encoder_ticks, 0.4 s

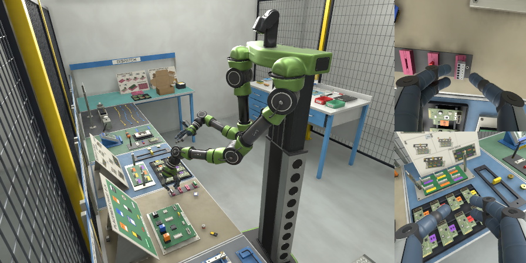R joints 55 -14 119 64 -95 39, 439 -429 1073, 80 -18 -57, -23 -97 0, 30, tips 0 -24 145, 12 23 146, -12 23 146. L joints -42 28 56 -34 -62 -118, 553 -136 912, -2 0 -100, 98 17 -2, 27, tips 0 22 145, 12 -22 146, -12 -22 146. Torso joints 780. Base. Camera 701 1094 1866, -23 -87 -43, -96 28 -5
2677,1888,3404,2780,970,2489,30,0,-24,145,12,23,146,-12,23,146,1568,2370,2684,1660,1337,711,27,0,22,145,12,-22,146,-12,-22,146,780,0,0,2048

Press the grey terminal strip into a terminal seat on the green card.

2677,1888,3404,2780,970,2489,30,0,-24,146,12,23,147,-12,23,147,1568,2380,2632,1647,1372,738,14,0,13,143,12,-15,145,-12,-15,145,780,0,0,2048
